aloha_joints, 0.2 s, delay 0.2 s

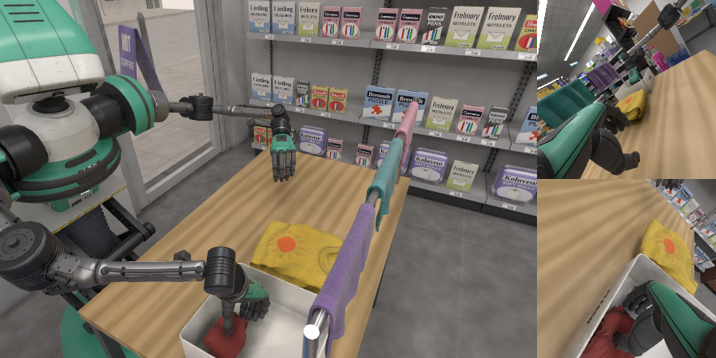R joints 89 15 -75 45 91 -78 -63, 644 -86 29, 1 -27 -96, 1 96 -27, 46, tips 15 14 124, 21 74 125, 4 74 125, -12 75 122, -28 77 109. L joints 28 70 -10 88 127 -67 -70, 524 352 117, 19 -37 -91, -43 80 -42, 46, tips 15 -16 124, 21 -77 126, 4 -77 125, -13 -77 122, -28 -80 110. Torso joints 172. Base. Camera 904 -418 666, -40 74 -55, 89 46 -2
[0.487, 1.230, -0.176, 1.534, 2.222, -1.176, -1.219, 0.48, 0.015, -0.016, 0.124, 0.021, -0.077, 0.126, 0.004, -0.077, 0.125, -0.013, -0.077, 0.122, -0.028, -0.080, 0.110, 1.550, 0.257, -1.301, 0.785, 1.592, -1.365, -1.103, 0.47, 0.015, 0.014, 0.124, 0.021, 0.074, 0.125, 0.004, 0.074, 0.125, -0.012, 0.075, 0.122, -0.028, 0.077, 0.109, 0.172, 0.000, 0.000, 0.000]

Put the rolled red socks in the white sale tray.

[0.487, 1.230, -0.176, 1.534, 2.222, -1.176, -1.219, 0.47, 0.015, -0.017, 0.124, 0.021, -0.077, 0.126, 0.004, -0.077, 0.125, -0.013, -0.078, 0.122, -0.028, -0.080, 0.110, 1.543, 0.259, -1.283, 0.786, 1.607, -1.361, -1.110, 0.58, 0.016, 0.009, 0.124, 0.021, 0.079, 0.125, 0.004, 0.079, 0.125, -0.012, 0.080, 0.122, -0.027, 0.082, 0.109, 0.172, 0.000, 0.000, 0.000]
